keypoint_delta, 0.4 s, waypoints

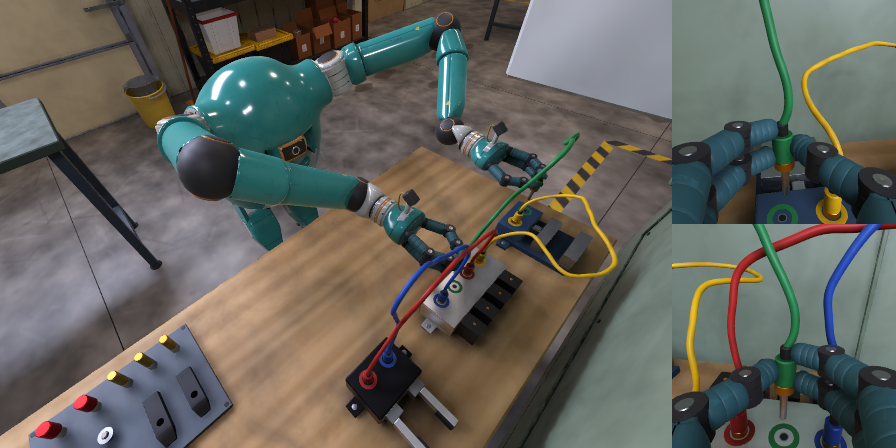R 190 457 316, 75 8 -66, -66 -9 -75, 7, tips 0 -12 144, 12 12 146, -12 13 146. L 405 455 507, 59 7 -81, -81 8 -58, 7, tips 0 12 145, 12 -12 146, -12 -12 147. Base. Camera 586, -5 75 66, 100 6 0

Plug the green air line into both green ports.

R512516498494497492503498504t500520490i500485493m500483492 L504513493510499506497500498t500470482i500522489m500526487 B500500500
